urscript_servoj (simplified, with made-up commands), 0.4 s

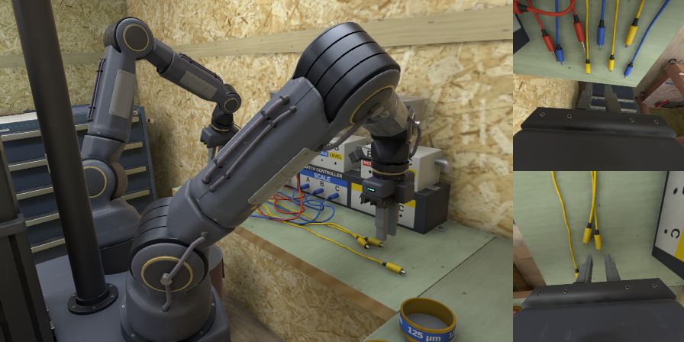R joints 33 33 42 93 -45 70 113, 487 -279 823, 0 0 -100, 100 0 0, 22. L joints -28 26 -36 98 -35 63 106, 453 339 864, -2 42 -91, -100 -6 0, 22. Torso joints 369. Base. Camera -126 -678 1180, 56 77 -30, 80 -60 -5
right: servoj([0.5735, 0.5726, 0.7256, 1.6149, -0.7792, 1.2238, 1.9757])
right: rq_move(204)
left: servoj([-0.4938, 0.4508, -0.6211, 1.7190, -0.6036, 1.0914, 1.8586])
left: rq_move(204)
set_torso([0.369])
set_base([0.000, 0.000, 0.0000])

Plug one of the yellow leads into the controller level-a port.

right: servoj([0.5677, 0.5818, 0.7203, 1.6137, -0.7839, 1.2197, 1.9813])
right: rq_move(225)
set_base([0.000, 0.000, 0.0002])
